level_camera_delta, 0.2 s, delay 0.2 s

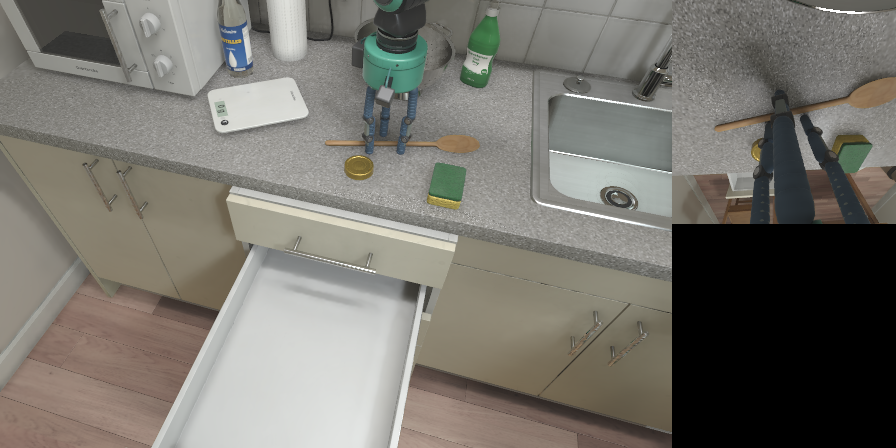R 98 570 679, 0 100 0, 87 0 49, 52. Camera 837, 1 77 64, 100 -1 0

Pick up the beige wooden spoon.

R500500500500500500456
